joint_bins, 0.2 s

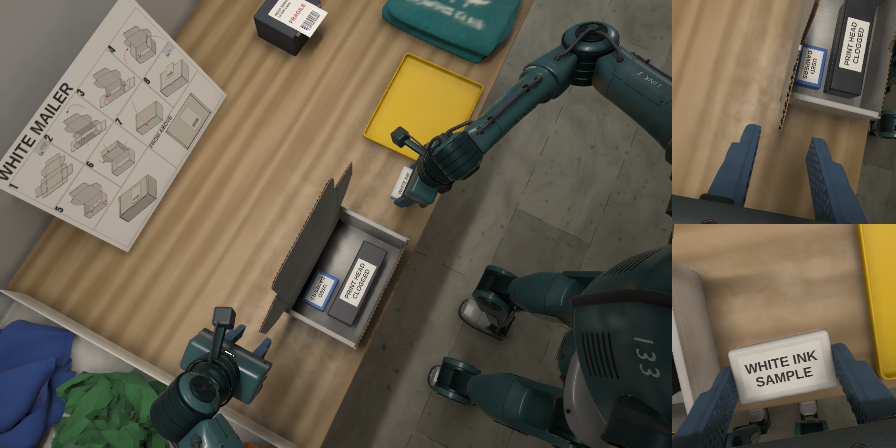R joints 59 40 -75 113 53 -88 67, 443 -140 913, 25 0 -97, 3 -100 1, 69. L joints 99 47 -105 72 122 -75 -71, 555 252 1040, 0 -43 -90, -100 0 0, 36. Torso joints 452. Base. Camera 424 206 1824, 12 -22 -97, -89 -45 -1

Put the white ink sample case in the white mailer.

131 93 125 110 121 116 145 136 128 128 128 128 128 128 128 83 128 128 128 128
